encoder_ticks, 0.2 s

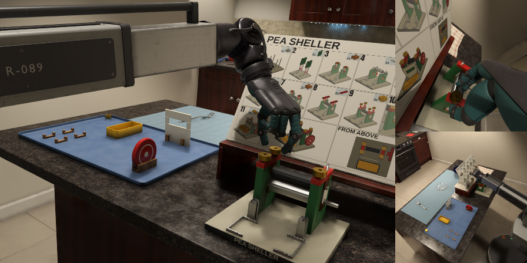R joints 4 96 165 -36 -92 83, 707 -147 152, 0 1 -100, 2 -100 -1, 38, tips 15 21 122, 24 74 123, 7 74 123, -8 32 78, -19 32 70. Torso joints 702. Base. Camera 89 -548 381, 67 69 -29, 73 -68 7
2088,3140,165,1638,1002,2988,38,15,21,122,24,74,123,7,74,123,-8,32,78,-19,32,70,702,0,0,2048

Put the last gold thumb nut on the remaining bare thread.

2087,3161,168,1637,986,2977,39,15,21,122,24,74,123,6,74,122,-8,32,78,-18,32,70,701,0,0,2048
